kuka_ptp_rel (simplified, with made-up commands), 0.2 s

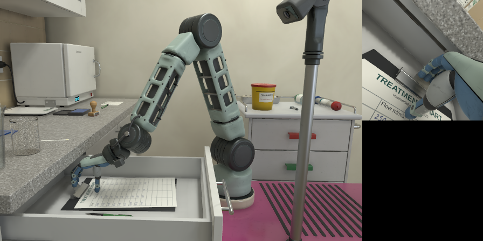R joints -30 15 9 132 -117 34 142, 748 206 787, 30 1 -95, 95 4 30, 54, tips 9 0 105, 17 65 105, 3 67 105, -10 68 102, -23 70 92. Camera 421 1038 1166, 4 -98 -20, -100 -4 1

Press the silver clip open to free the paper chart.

GRIP(80.6)
SET_thumb({thumb_x -1.2, thumb_y -4.3, thumb_z -3.7})
